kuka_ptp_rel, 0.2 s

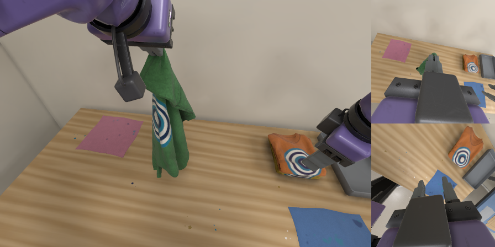R joints 103 67 115 127 -23 -139 66, 392 -238 371, 26 0 -97, 73 -65 20, 45. L joints 138 41 99 112 -51 -119 110, 448 110 561, 79 0 -61, 0 -100 0, 2. Torso joints 742. Base. Head 8 44. Camera 132 11 682, 71 10 -69, 14 -99 0

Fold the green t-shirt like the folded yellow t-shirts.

L: GRIP(3.0)
